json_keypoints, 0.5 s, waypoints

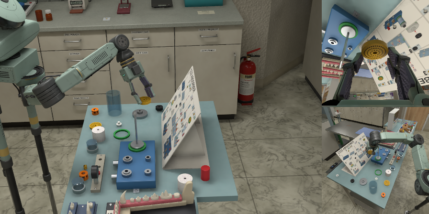R 754 2 223, 48 -24 -85, 57 82 9, 54. Base. Camera 1231 -1505 1090, -23 83 -50, 97 24 -3
{"arm": {"points": [696.3, 29.9, 324.5, 732.8, -28.7, 219.7, 774.7, 32.0, 226.5]}, "base": [0.0, 0.0, 0.000]}

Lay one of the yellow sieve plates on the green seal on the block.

{"arm": {"points": [689.3, -81.9, 348.5, 726.2, -140.0, 243.9, 766.8, -81.6, 250.2]}, "base": [-0.1, -0.2, 0.000]}
